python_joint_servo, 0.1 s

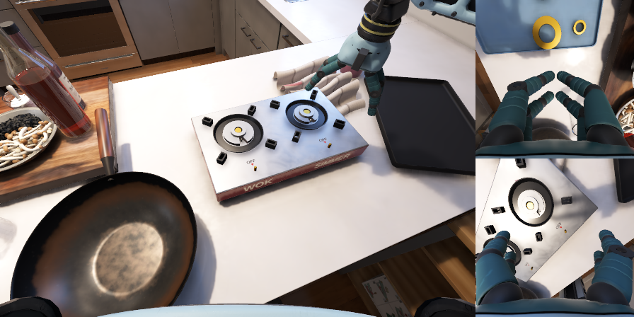R joints 118 44 -113 86 -70 87 -20, 530 -236 200, 3 2 -100, -53 -85 -3, 112, tips 19 -72 127, 19 72 128, -19 73 128, -19 -72 128. L joints 81 129 -77 86 -85 96 -25, 129 690 167, 0 0 -100, 96 29 0, 2, tips 18 10 131, 19 -8 131, -19 -8 131, -19 9 131. Torso joints 750. Base. Head 0 55. Camera 124 2 524, 57 0 -82, 0 -100 0
right.servo_j([2.063, 0.766, -1.965, 1.500, -1.226, 1.522, -0.349])
right.gripper.move(0.112)
right.move_thumb(0.019, -0.072, 0.127)
right.move_index(0.019, 0.072, 0.128)
right.move_middle(-0.019, 0.073, 0.128)
right.move_ring(-0.019, -0.072, 0.128)
left.servo_j([1.410, 2.253, -1.344, 1.505, -1.476, 1.679, -0.433])
left.gripper.move(0.002)
left.move_thumb(0.018, 0.010, 0.131)
left.move_index(0.019, -0.008, 0.131)
left.move_middle(-0.019, -0.008, 0.131)
left.move_ring(-0.019, 0.009, 0.131)
torso.move(0.750)
base.move(0.000, 0.000, 0.000)
head.move(0.001, 0.960)

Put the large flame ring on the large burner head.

right.move_ring(-0.019, -0.073, 0.127)
left.servo_j([1.412, 2.251, -1.358, 1.485, -1.478, 1.669, -0.453])
left.gripper.move(0.024)
left.move_thumb(0.018, 0.025, 0.131)
left.move_index(0.019, -0.025, 0.131)
left.move_middle(-0.019, -0.025, 0.131)
left.move_ring(-0.019, 0.025, 0.131)
